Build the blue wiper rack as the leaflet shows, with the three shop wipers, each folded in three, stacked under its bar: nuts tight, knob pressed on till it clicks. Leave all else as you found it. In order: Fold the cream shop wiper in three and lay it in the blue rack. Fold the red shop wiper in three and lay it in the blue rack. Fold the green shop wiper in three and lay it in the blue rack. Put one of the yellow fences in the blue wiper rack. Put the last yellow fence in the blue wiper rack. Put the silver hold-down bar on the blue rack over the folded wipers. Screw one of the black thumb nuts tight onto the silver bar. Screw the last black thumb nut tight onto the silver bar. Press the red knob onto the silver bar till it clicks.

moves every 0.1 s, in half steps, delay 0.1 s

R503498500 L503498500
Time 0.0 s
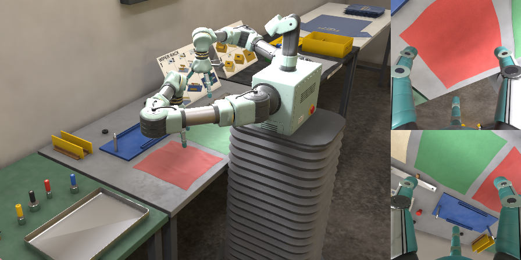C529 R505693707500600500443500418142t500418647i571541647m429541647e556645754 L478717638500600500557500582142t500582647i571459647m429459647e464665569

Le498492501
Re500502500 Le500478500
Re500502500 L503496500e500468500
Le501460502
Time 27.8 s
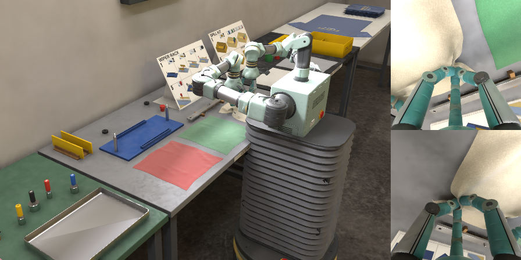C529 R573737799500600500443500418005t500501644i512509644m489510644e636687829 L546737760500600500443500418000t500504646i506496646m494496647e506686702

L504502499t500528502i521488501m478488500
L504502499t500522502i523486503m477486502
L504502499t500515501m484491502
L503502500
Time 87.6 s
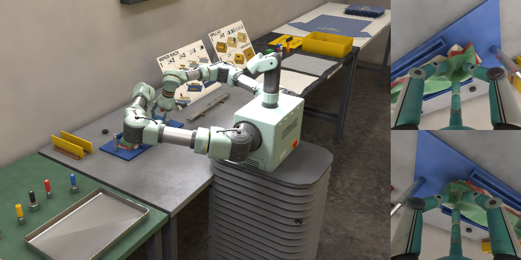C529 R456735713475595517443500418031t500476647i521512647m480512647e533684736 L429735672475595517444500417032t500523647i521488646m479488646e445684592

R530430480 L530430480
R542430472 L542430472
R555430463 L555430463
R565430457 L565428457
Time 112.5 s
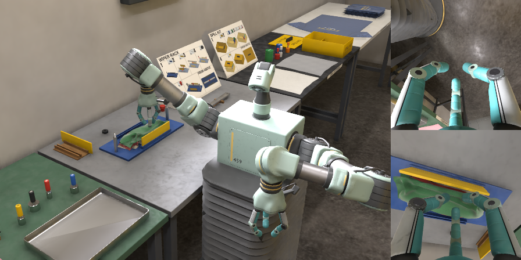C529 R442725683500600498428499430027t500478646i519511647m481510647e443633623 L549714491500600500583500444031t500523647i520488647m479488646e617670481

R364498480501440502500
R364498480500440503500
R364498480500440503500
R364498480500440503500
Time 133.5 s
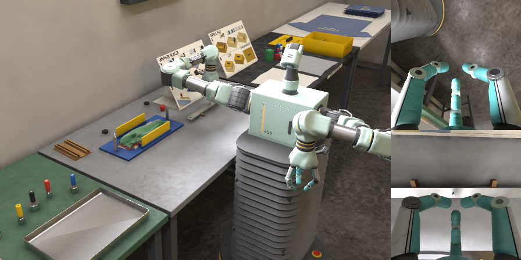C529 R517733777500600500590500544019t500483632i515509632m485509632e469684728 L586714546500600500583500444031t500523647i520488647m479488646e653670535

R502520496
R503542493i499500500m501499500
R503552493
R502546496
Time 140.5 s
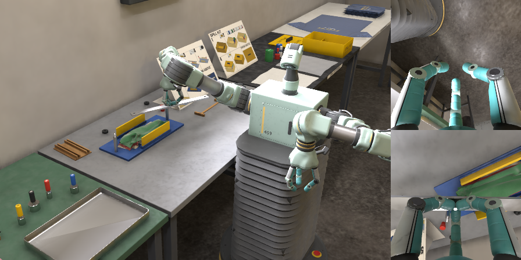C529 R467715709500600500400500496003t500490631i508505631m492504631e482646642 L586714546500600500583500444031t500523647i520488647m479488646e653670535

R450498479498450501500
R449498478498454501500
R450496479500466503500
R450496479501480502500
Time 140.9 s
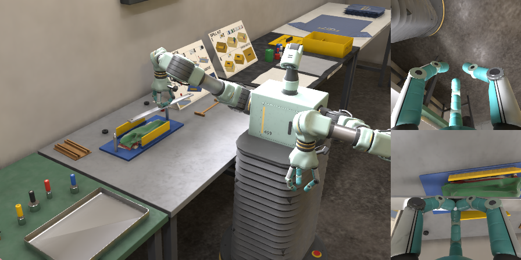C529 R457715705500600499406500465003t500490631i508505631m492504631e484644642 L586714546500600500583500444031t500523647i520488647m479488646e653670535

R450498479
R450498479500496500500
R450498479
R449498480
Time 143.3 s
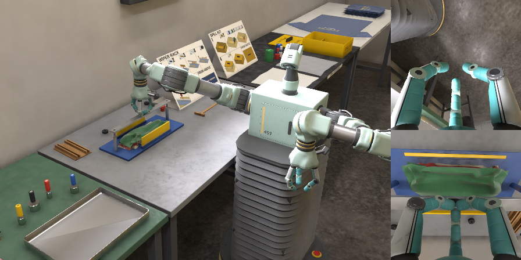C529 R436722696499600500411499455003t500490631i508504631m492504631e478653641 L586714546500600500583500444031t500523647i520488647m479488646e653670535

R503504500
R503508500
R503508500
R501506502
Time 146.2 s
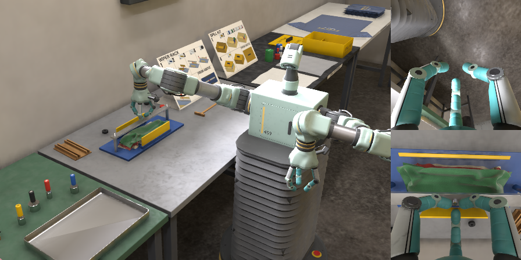C529 R436723695499600500411499455015t500484631i513507632m487507632e477656640 L586714545500600500583500444031t500523647i520488647m479488646e653670535

R503456500
R503478500
hold
hold
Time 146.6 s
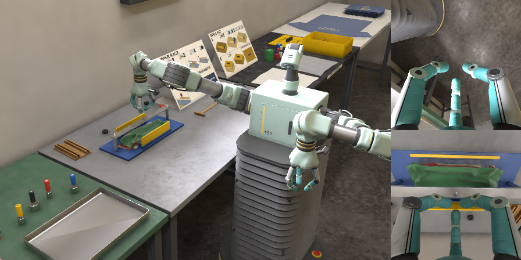C529 R436716695499600500411499455017t500484632i514508632m486508632e479650641 L586714545500600500583500444031t500523647i520488647m479488646e653670535

hold
Rt500499501
Rt500492507i507504507m493504507
R501498502t500473515i524514515m476514515
Rt500454516i541524516m459524516
Rt500449508i548528508m452528508
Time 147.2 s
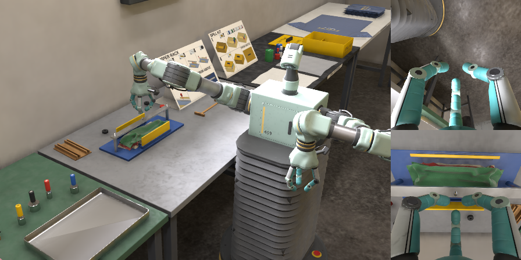C529 R436716696499600500411499455033t500475640i521512639m479512639e479650641 L586714546500600500583500444031t500523647i520488647m479488646e653670535

Rt500463501i534519501m466520501
Rt500477496i520512496m480512496
hold
Rt500495499
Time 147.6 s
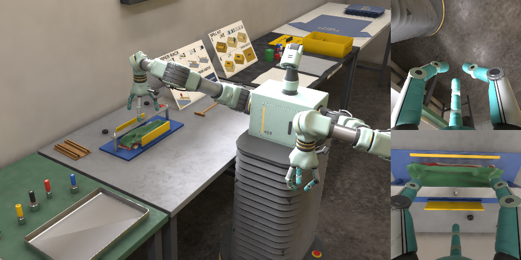C529 R436717696499600500411499455139t500423648i567539648m433539648e479650641 L586714546500600500583500444031t500523647i520488647m479488646e653670535

hold
R498496501t500505501i497498500m504498500
R482496506t500515500i489494500m511494500
R463496510t500512500i490494500m511494500
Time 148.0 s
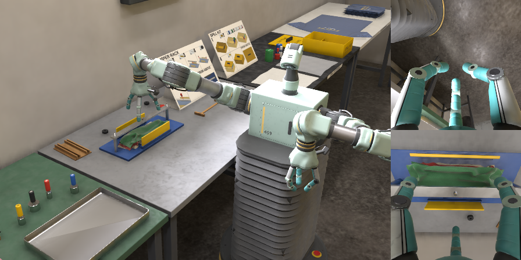C529 R436716696499600500411499455142t500419647i570541647m430541646e479650641 L586714546500600500583500444031t500523647i520488647m479488646e653670535

R449498512t500509499i490494500m510494500
R443498514t500505500i491494500m510494500
R443496514t500505500i490494500m510494500
R445494513500498500500t500505500i490494500m510494500
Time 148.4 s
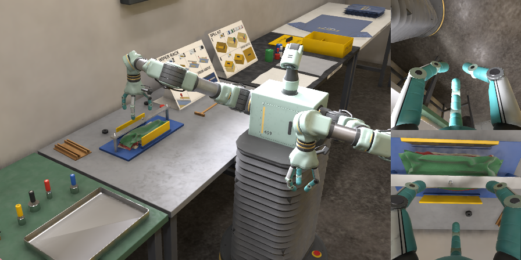C529 R427716697499600500411499455116t500433647i557533647m443533647e475653646 L586714546500600500583500444031t500523647i520488647m479488646e653670535

R448494513500484500500t500506500i490494500m510494500
R446496514501466502500t500507500i490494500m510494500
R446496514500440503500t500508500i490494500m510494500e485490558
R445496513500416503500t500509500i490494500m510494500
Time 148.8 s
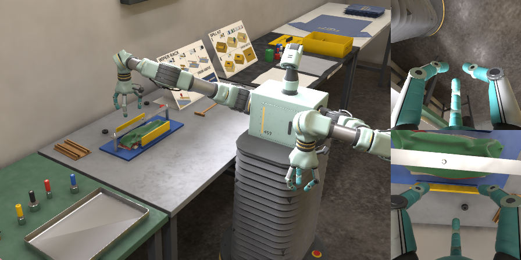C529 R417716700500600500415500447093t500440647i545526647m455526647e470655654 L586714546500600500583500444031t500523647i520488647m479488646e653670535

R445494513500402503500t500509500i490494500m510494500
R445494513501398502500t500509500i489494500m510494500
R445494513502398503500t500510500i489494500m511494500
R445496513502398503500t500512500i495497500m505497500
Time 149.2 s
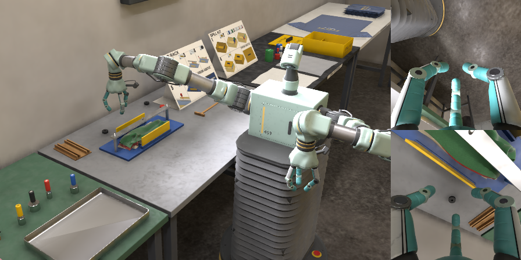C529 R406716702500600500458499409068t500451647i534519647m467519647e468653668 L586714546500600500583500444031t500523647i520488647m479488646e653670535

R448496513501398504500t500512500i495497500m505497500
R451496514502398503500t500513500
R457500512503398508500t500503499i494496499m506496499
R463504510505398511500t500509497i486492495m514492495
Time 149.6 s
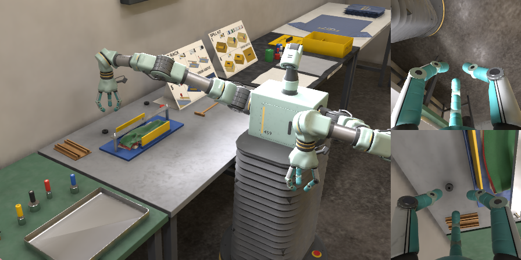C529 R396716704498600500521500402048t500465647i527515647m474515647e464659682 L586714546500600500583500444031t500523647i520488647m479488646e653670535

R472510506505398511500t500504499i497498499m503498499
R481516504509398509500t500510498i492496497m508496497
R490524503508398504500t500500501i507504502m492504502
R497528502507398500500m493504502e495516516
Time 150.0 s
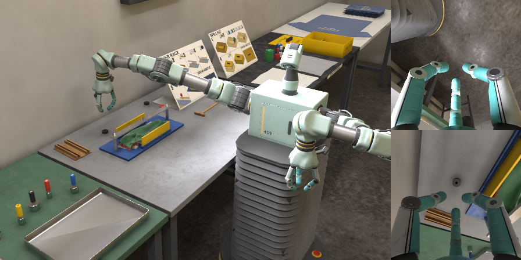C529 R390718706493600501576506435031t500473645i519511645m482511644e462663687 L586714546500600500583500444031t500523647i520488647m479488646e653670535

R501530502508398497500e493516515
R501532502508398497500t500498501e495516511
R504532499508398497500
R504532499505402496500
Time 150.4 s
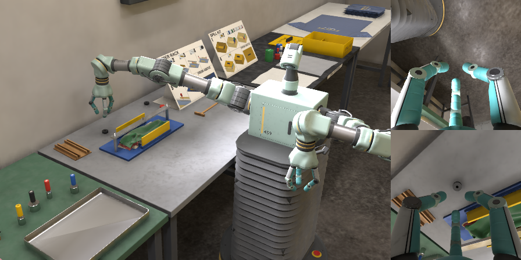C529 R389724706493600501600507495041t500471646i524514646m475514646e461665690 L586714546500600500583500444031t500523647i520488647m479488646e653670535

R504532499502426496500
R504532502502456496500
R503532500500482497500
R503532500
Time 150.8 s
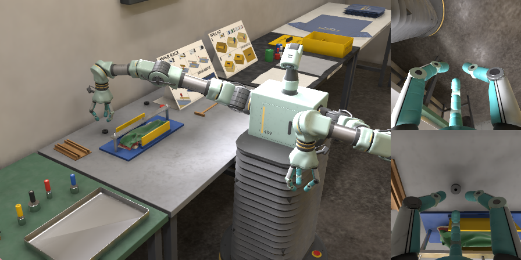C529 R389731706496600501590504543041t500471647i525514646m475514646e460669691 L586714546500600500583500444031t500523647i520488647m479488646e653670535

R504532502e492524489
R504530499500500500500e493522483
R504518499e495516486
R504506499e497508492
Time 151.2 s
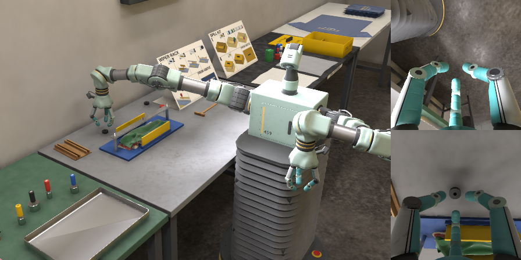C529 R389737706497600501589503545042t500471647i525514646m475514646e459672690 L586714546500600500583500444031t500523647i520488647m479488646e653670535

hold
hold
hold
R503514498500502500500
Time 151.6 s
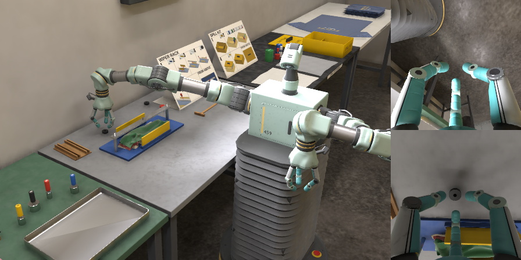C529 R389738706497600501589503545042t500471647i525514646m475514646e459673689 L586714546500600500583500444031t500523647i520488647m479488646e653670535

R503530498499504498500
R503536498499504498500
R503530500
R504522499
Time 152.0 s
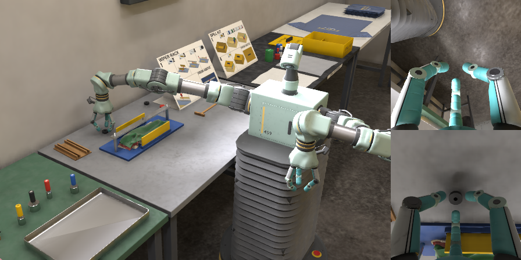C529 R389744705498600501590502544042t500471647i525514646m475514646e458676689 L586714546500600500583500444031t500523647i520488647m479488646e653670535

R504516499
R504508499
hold
hold
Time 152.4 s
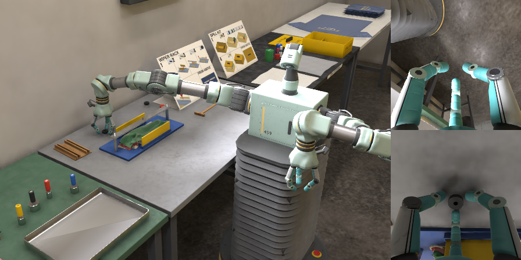C529 R389747705497600500590502543042t500471647i525514646m475514646e458678688 L586714546500600500583500444031t500523647i520488647m479488646e653670535

Rt500504500i497499500m503498500
Rt500505500i497498500m504498500
R503498500t500505500i497498500
Rt500505500i497498500m504498500
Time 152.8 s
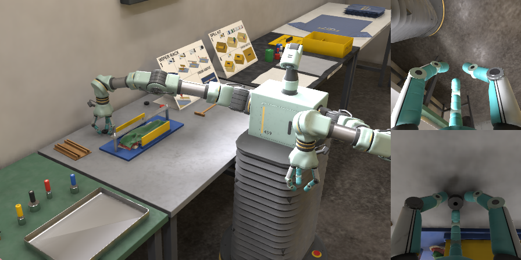C529 R389747705497600500590502543035t500475647i522513646m477513646e458678688 L586714546500600500583500444031t500523647i520488647m479488646e653670535

Rt500504500i497498500m504498500
Rt500503500i497498500
Rt500503499i497499499m503498499
Rt500508497i491495496m509495496
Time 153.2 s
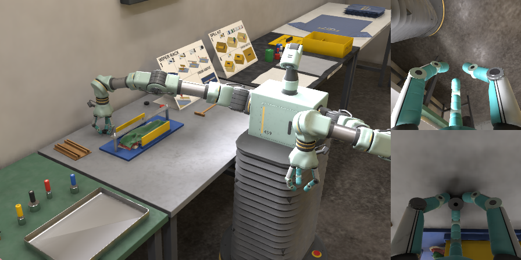C529 R388748705497600500590502543028t500479647i519511646m481511646e458678688 L586714546500600500583500444031t500523647i520488647m479488646e653670535

Rt500513495i485492493m515491493
Rm514492493
Rt500510496i488493495
Rt500508497i490494496m511494495
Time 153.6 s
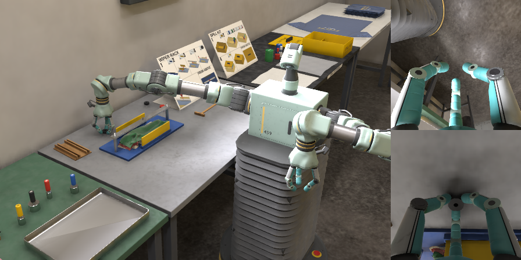C529 R388748705497600500590502543023t500481646i517510645m482510646e458678688 L586714546500600500583500444031t500523647i520488647m479488646e653670535

Rt500507497i492495497m509495496
Rt500505498i493496497m508495497
Rt500504498i495497498m506496498
Ri496498498m505497498
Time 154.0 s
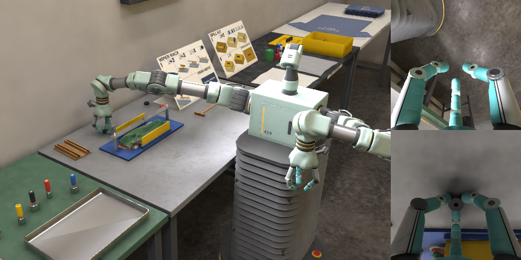C529 R388748705497600500590502543024t500481646i518510646m482510646e458678688 L586714546500600500583500444031t500523647i520488647m479488646e653670535

R506496501t500503499m505497498
Ri497498499m504498498
hold
R504494499
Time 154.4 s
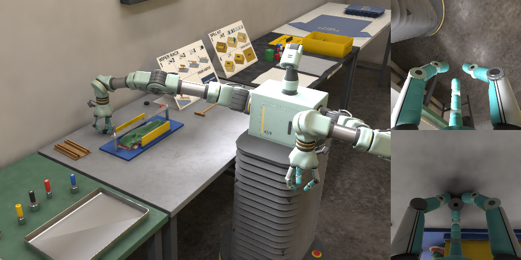C529 R389748705497600500590502543025t500480647i518510646m482511646e458678688 L586714546500600500583500444031t500523647i520488647m479488646e653670535

hold
hold
Ri496499498
R504476499t500502499
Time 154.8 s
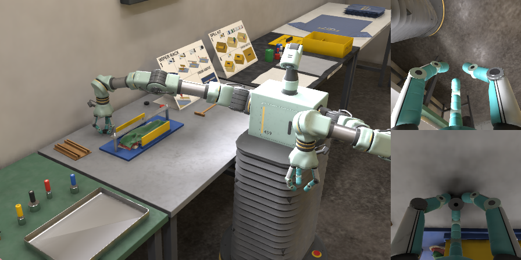C529 R389747705497600500590502543025t500480646i518510646m482511646e458677688 L586714546500600500583500444031t500523647i520488647m479488646e653670535

R504440499
R504408499501488502500t500503498
R506392501501464504500t500504498i495497498m506497497
R508394497504434505500t500506498i494496498m507496497
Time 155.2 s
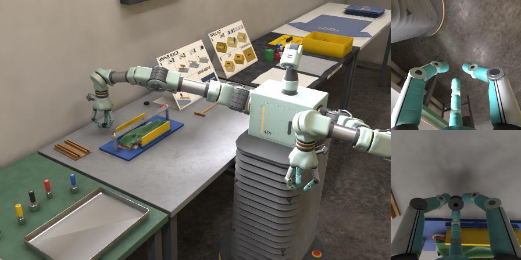C529 R389737705497600501588503547025t500480646i518511646m482511646e459673688 L586714546500600500583500444031t500523647i520488647m479488646e653670535

R510400490504408505500t500507497i491495496m510494495
R515414477504392502500t500508497i490494495m511493495
R522428462502384496500m511494495
R531444440503382493500t500507497i491495496m510494495
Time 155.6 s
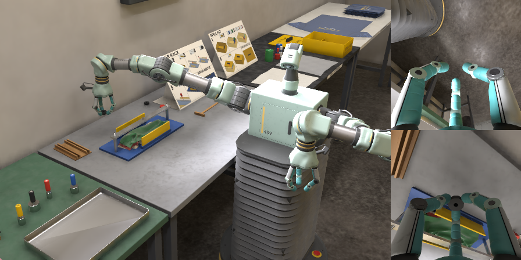C529 R389721704494600500555504583024t500481646i518510646m482510646e462663689 L586714546500600500583500444031t500523647i520488647m479488646e653670535

R539462425503382493500i492496497m509495496
R547476404501384494500
R552486395500384497500e538430450
R556492390499402498500t500506497
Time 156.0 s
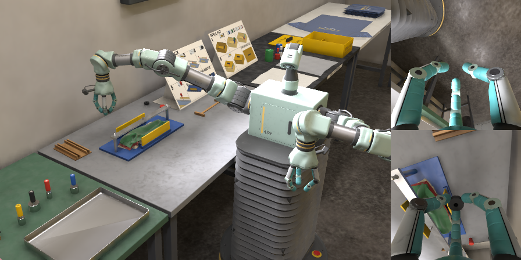C529 R396713688499600498475501597024t500481646i518510646m482510646e466653682 L586714546500600500583500444031t500523647i520488647m479488646e653670535

R557496387497432500500
R557496387500466500500
R555496386500486500500
R545496408t500507497i490495495m510494495
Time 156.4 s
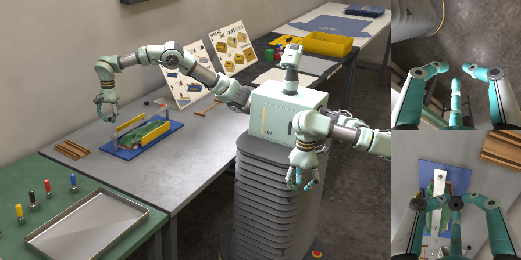C529 R406713667500600498439502580024t500481646i518510646m482510646e474641673 L586714546500600500583500444031t500523647i520488647m479488646e653670535

R528498447t500508497m511494495
Ri489495495
Rm512493495
hold
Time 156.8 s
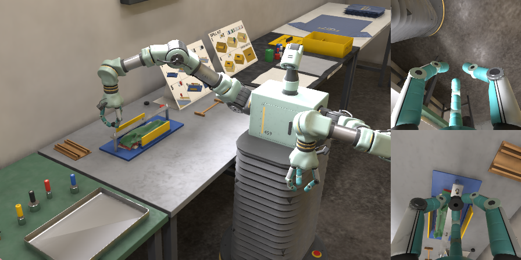C529 R411713658500600498439502579023t500481646i517510645m482510646e479637665 L586714545500600500583500444031t500523647i520488647m479488646e653670535

R501496502
R500504500t500507497i491495496m510494495
R500518500
R500528500503500500500t500506498i493496497m509495496
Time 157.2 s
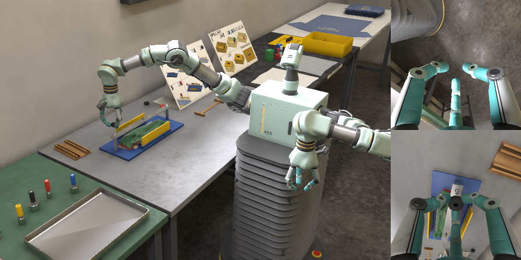C529 R410714658500600498439502579023t500481646i517510645m482510646e479638665 L586714545500600500583500444031t500523647i520488647m479488646e653670535

R498530501
R500524500503500500500
R501514502t500506498i493497497m508496496
R503508500t500505498i494497498
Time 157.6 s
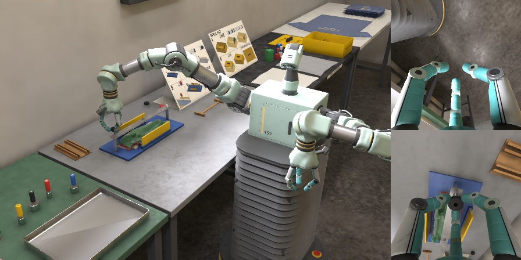C529 R410719658500600499439501579024t500481646i517510645m482510646e477640664 L586714545500600500583500444031t500523647i520488647m479488646e653670535

R503510500i495498498m507497497
R503510500t500504498m506497497
hold
hold
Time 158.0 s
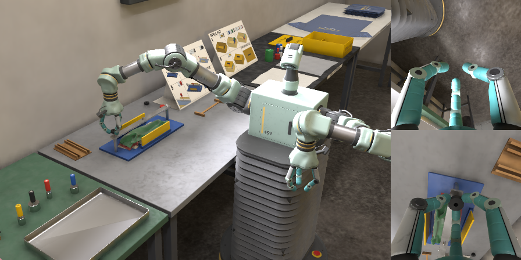C529 R410722657500600499439501579024t500481646i518510646m482511646e477641663 L586714546500600500583500444031t500523647i520488647m479488646e653670535

Ri494497497m507496497
Rt500506498i492496497m509495496
Rt500507497i491496496m510494495
Ri491495496
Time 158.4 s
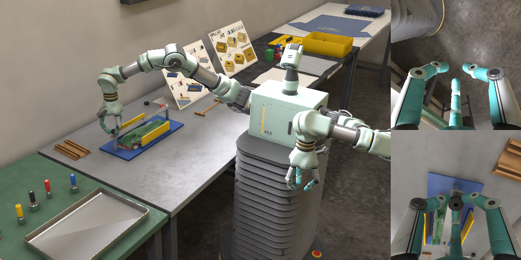C529 R410722658500600499439501579024t500481646i518510646m482511646e477641663 L586714546500600500583500444031t500523647i520488647m479488646e653670535

hold
R501498502i492496496
hold
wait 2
R501500502i491495496m511494495
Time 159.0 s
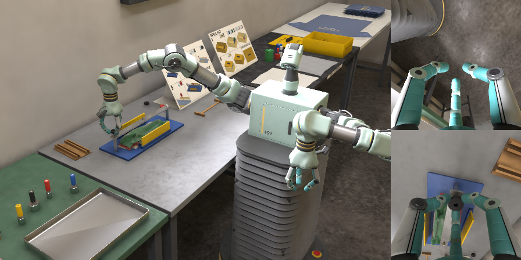C529 R410722658500600499439501579024t500481646i517510645m482510646e477641663 L586714546500600500583500444031t500523647i520488647m479488646e653670535

R501504502
R501508502
R502508503500508500500
R502504503500548500500e501516460
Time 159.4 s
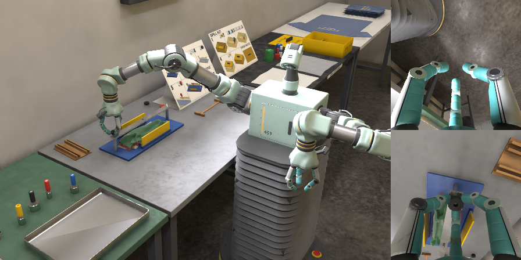C529 R410723658500600499439501579024t500481646i517510645m482510646e476641663 L586714546500600500583500444031t500523647i520488647m479488646e653670535

R501500504500594500500e504526430
R501500504500624500500t500509497i490497496
R502500503500634500500
R502500503500638500500
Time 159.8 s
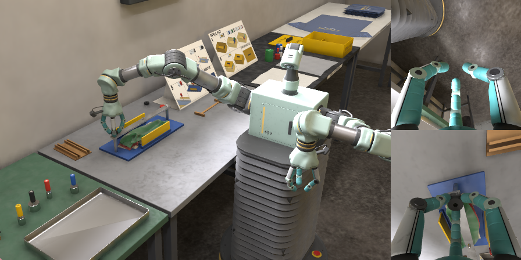C529 R410723658500600499491501600023t500480646i518509645m483510645e477644654 L586714545500600500583500444031t500523647i520488647m479488646e653670535

R502500506500638500500t500508496m510494495
R504500505502638499500t500507497i491497497m509495496
R504500505502638499500t500506497i493498497m508495496
R504500505502638499500
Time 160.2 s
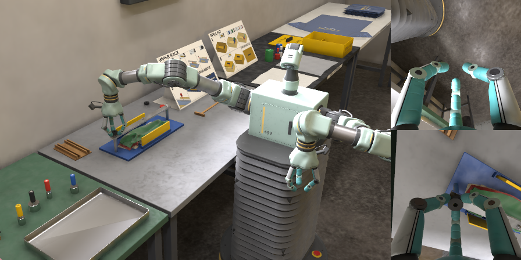C529 R410723658500600499570501571024t500480646i517509645m482510646e478650645 L586714545500600500583500444031t500523647i520488647m479488646e653670535

R505500504500638500500t500507497i492498497m509495496
R505500504500638500500t500508496i491497496m511494495
R505500504500638500500t500510496i490496495m512493494
R505500504500638500500m513493494
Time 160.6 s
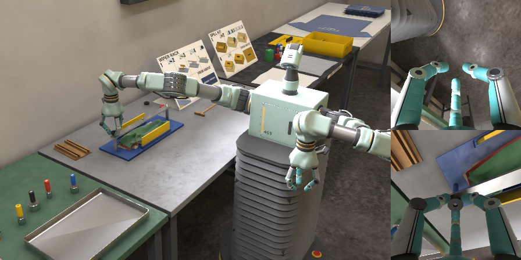C529 R410724658499600500600501493023t500481646i517510645m482510646e477658637 L586714545500600500583500444031t500523647i520488647m479488646e653670535

R506500501500638500500t499510496i489495495m514493493
R506500501500638500500t499510496m515492493
R506500501500638500500m514492493
R506500501499638498500
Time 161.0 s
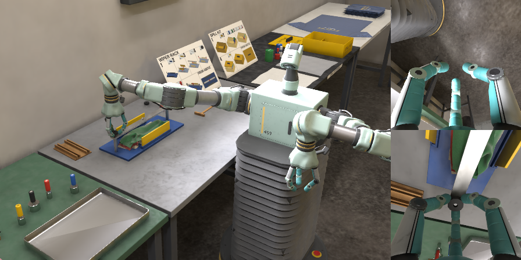C529 R410724658499600501559501419023t500481646i516510645m482510646e476668632 L586714545500600500583500444031t500523647i520488647m479488646e653670535

R504500499499636498500e488550497
R503500500499634498500m513493494
R503500500500634500500e487544502
R503500500500634500500t499508497i490495496
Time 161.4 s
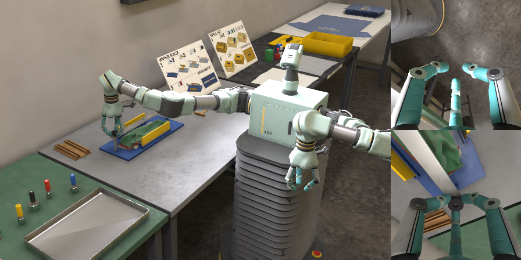C529 R410724658500600501479501402023t500482646i517510645m482510646e474677631 L586714546500600500583500444031t500523647i520488647m479488646e653670535

R502500499500636500500
R502500499497636500500t499507497i491495496m511493495
R500500500497638500500t499507497i491496496
R500500500498636501500t499506497i492496496m510493495
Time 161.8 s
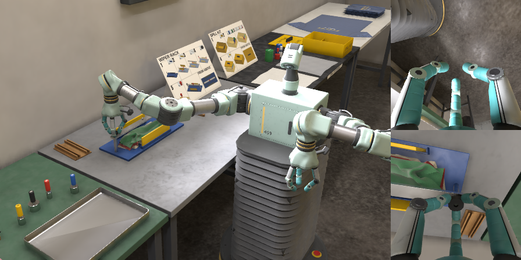C529 R410724658500600501412500452023t500482646i517510645m482511646e472685632 L586714545500600500583500444031t500523647i520488647m479488646e653670535

R500500500500630500500t499505498i493497497m508495496e489534513
R500500500500594500500t500502499i497499499m503498499
Rt500499500i500501500m499500500e498498501
Rt500499500i501501500m498501500
